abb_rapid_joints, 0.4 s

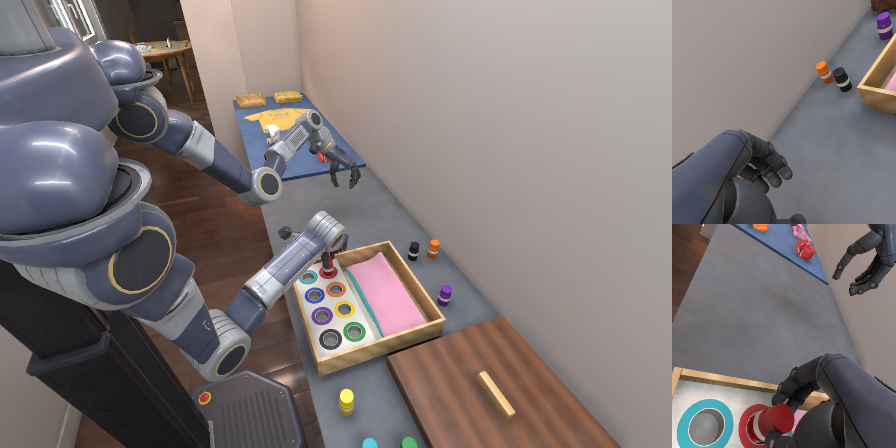R joints -47 17 18 83 15 -67 -35, 425 92 108, 0 0 -100, 48 87 0, 22, tips 15 29 124, 24 66 125, 6 65 125, -10 43 56, -22 42 51. L joints 3 45 45 65 4 -85 -68, 587 353 177, 0 0 -100, -90 44 0, 36, tips 15 -22 124, 21 -72 125, 4 -72 125, -13 -72 122, -27 -74 109. Torso joints 722. Base. Camera 212 -505 750, 29 72 -63, 93 -38 -1
T_ROB_R: MoveAbsJ [-46.9,16.9,18.1,82.7,15.1,-67.5,-34.8], vmax, fine, tool0;
T_ROB_R: g_MoveTo 21.6;
T_ROB_R: Set_thumb [15.1,28.9,124.2];
T_ROB_R: Set_index [24.1,65.9,125.0];
T_ROB_R: Set_middle [5.7,65.2,125.3];
T_ROB_R: Set_ring [-10.2,43.4,55.7];
T_ROB_R: Set_little [-21.9,41.7,51.2];
T_ROB_L: MoveAbsJ [3.1,45.1,44.6,65.1,4.0,-85.3,-67.7], vmax, fine, tool0;
T_ROB_L: g_MoveTo 35.6;
T_ROB_L: Set_thumb [14.9,-21.6,124.4];
T_ROB_L: Set_index [21.0,-72.3,125.5];
T_ROB_L: Set_middle [4.1,-72.2,125.4];
T_ROB_L: Set_ring [-12.8,-72.4,121.9];
T_ROB_L: Set_little [-27.2,-74.3,109.4];
Set_torso [722.5];
Set_base [0.0,0.0,0.0];

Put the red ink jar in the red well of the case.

T_ROB_R: MoveAbsJ [-46.8,16.7,18.1,81.9,15.4,-66.5,-35.3], vmax, fine, tool0;
T_ROB_R: g_MoveTo 6.6;
T_ROB_R: Set_thumb [16.4,41.6,121.2];
T_ROB_R: Set_index [22.7,60.8,123.8];
T_ROB_R: Set_middle [6.3,58.6,123.5];
T_ROB_R: Set_ring [-10.3,43.7,55.4];
T_ROB_R: Set_little [-21.2,40.8,52.1];
T_ROB_L: g_MoveTo 35.9;
T_ROB_L: Set_thumb [15.1,-21.6,124.4];
T_ROB_L: Set_index [21.0,-72.4,125.4];
T_ROB_L: Set_middle [4.2,-72.0,125.3];
T_ROB_L: Set_ring [-12.7,-72.3,121.9];
T_ROB_L: Set_little [-27.3,-74.3,109.4];
Set_base [0.0,0.1,0.0];
